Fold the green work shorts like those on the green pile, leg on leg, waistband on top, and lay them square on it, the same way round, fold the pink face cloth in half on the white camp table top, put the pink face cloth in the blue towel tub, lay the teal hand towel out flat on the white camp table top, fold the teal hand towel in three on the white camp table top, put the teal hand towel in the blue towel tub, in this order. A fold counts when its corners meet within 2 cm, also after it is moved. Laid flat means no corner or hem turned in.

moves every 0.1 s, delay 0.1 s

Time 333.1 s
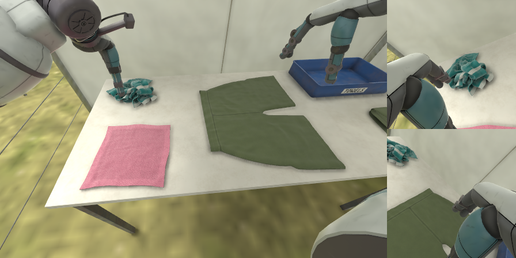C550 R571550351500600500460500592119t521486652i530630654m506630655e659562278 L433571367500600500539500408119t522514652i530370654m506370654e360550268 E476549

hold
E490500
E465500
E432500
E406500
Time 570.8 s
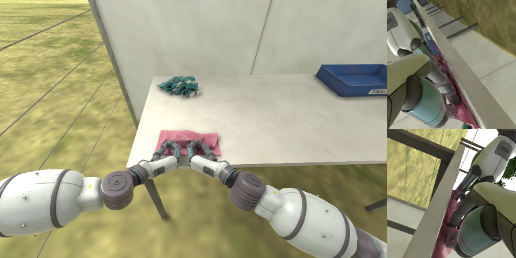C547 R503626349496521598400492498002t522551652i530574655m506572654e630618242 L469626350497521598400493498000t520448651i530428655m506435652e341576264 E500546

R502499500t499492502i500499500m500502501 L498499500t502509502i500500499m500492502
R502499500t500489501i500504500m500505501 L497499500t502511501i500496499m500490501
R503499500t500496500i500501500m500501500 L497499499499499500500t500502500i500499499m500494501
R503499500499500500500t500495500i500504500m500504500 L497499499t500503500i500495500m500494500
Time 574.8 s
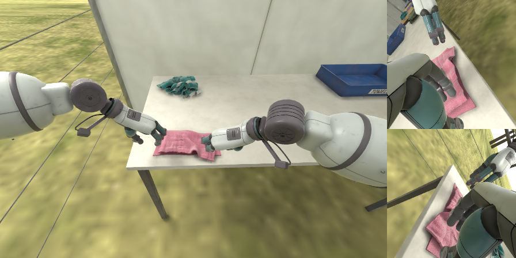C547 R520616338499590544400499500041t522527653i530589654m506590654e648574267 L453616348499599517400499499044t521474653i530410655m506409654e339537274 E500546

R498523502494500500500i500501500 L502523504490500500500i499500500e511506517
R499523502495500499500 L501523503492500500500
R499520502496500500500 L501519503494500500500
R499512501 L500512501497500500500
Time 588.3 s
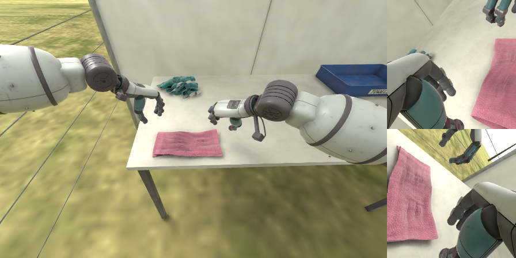C547 R526610362507591542411486544048t521524653i530592654m506592654e645574272 L452606375501600500432500427048t521476653i530408655m505408654e346530285 E500546

R505505480514491497500e515496475
R505505481514491497500
R505506481513492496500
R505506482513492496500
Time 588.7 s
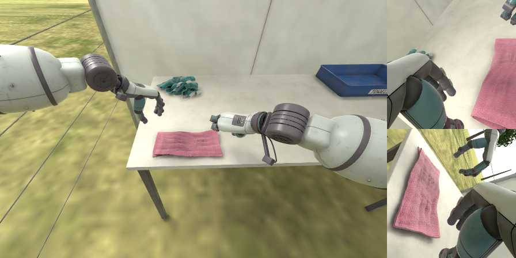C547 R528611356505581559406483530048t521524653i530592654m506592654e650573263 L452606375501600500432500427048t521476653i530408655m505408654e346530285 E500546

R504505484513492497500
R504505484512493497500
R504505485511493497500
R503504487510494497500
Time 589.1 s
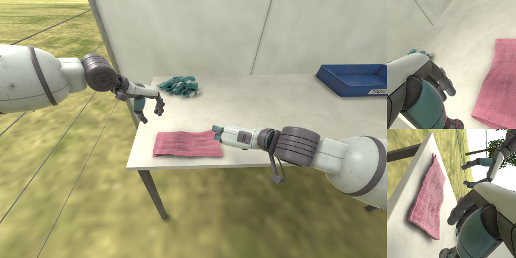C547 R530613349501568573403484517048t521524653i530592654m506592654e655572253 L452606375501600500432500427048t521476653i530408655m505408654e346530285 E500546

R504504489508495498500
R503503491507496498500
R502502495504497499500
hold
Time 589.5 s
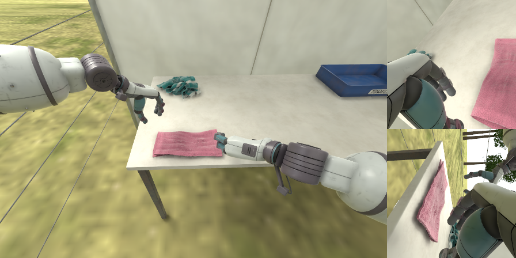C547 R531614345498558581401486507048t521524653i530592654m506592654e658572246 L452606375501600500432500427048t521476653i530408655m505408654e346530285 E500546

R500501500500500500500
hold
hold
R500499498496499499500
